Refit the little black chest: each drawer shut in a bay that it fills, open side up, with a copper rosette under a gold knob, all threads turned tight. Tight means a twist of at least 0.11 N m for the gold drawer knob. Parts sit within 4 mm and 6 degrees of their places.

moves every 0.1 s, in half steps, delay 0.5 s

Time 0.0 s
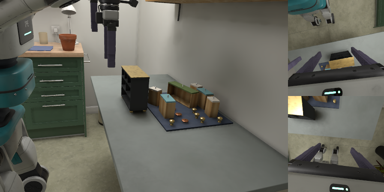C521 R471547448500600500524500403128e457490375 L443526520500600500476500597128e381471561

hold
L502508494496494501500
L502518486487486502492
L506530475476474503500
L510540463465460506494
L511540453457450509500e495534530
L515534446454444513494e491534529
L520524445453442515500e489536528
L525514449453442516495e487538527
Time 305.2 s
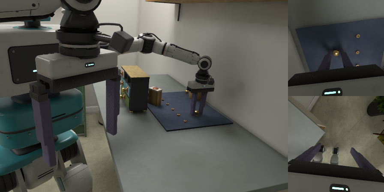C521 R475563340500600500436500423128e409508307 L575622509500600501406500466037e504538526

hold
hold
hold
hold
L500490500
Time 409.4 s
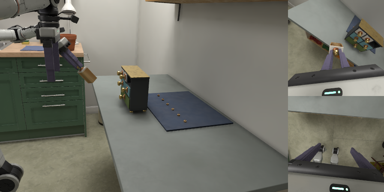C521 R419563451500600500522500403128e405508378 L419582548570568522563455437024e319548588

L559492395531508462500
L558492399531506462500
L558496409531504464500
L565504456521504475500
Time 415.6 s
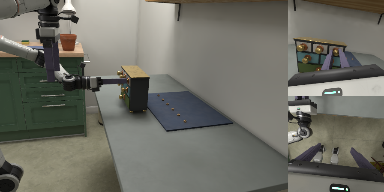C521 R419563451500600500522500403128e405508378 L482585516596499529528475407024e367570550

L502502501563500520500e513464498
L501502503542500513500
L502500501523500507500
L502500501511500504500
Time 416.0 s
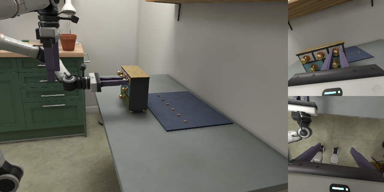C521 R419563451500600500522500403128e405508378 L482585516596498529528527408023e370563551

hold
hold
L501500503500500500512
hold
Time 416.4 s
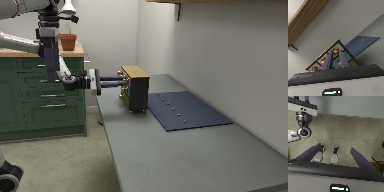C521 R419563451500600500522500403128e405508378 L482585516596499529524558422024e372558551

hold
hold
hold
hold
L481500494
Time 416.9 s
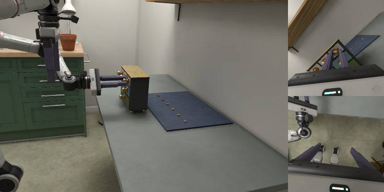C521 R419563451500600500522500403128e405508378 L482585517596499529524559423036e372558551

L460498487
L437488480
L422474475
L422458475
L433448481
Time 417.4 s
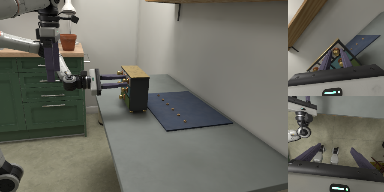C521 R419563451500600500522500403128e405508378 L480585516596499528523560423035e372558551

L452456487
L470470490e501486503
L485486495e505486497
Le503496497
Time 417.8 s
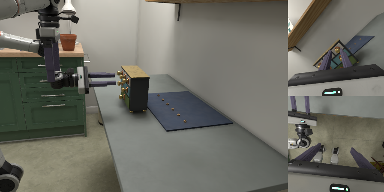C521 R419563451500600500522500403128e405508378 L465579511596499528523559423035e369557556

hold
L500500500
hold
hold
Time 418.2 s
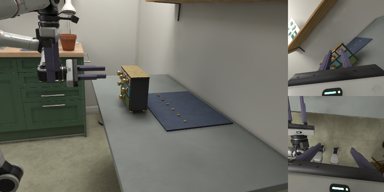C521 R419563451500600500522500403128e405508378 L457572509596499528523559423035e368553558

hold
hold
hold
hold
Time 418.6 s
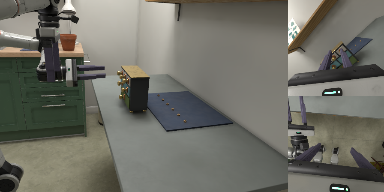C521 R419563451500600500522500403128e405508378 L457572509596499528523559423035e368553558

hold
hold
hold
hold
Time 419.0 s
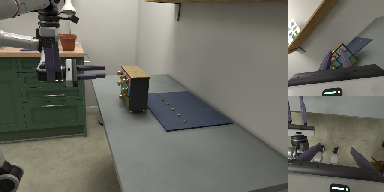C521 R419563451500600500522500403128e405508378 L457572509596499528523559423035e368553558

hold
hold
hold
hold
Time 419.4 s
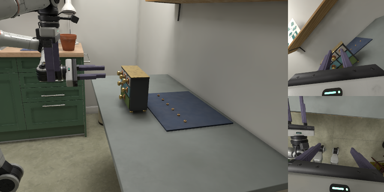C521 R419563451500600500522500403128e405508378 L457572509596499528523559423035e368553558

done
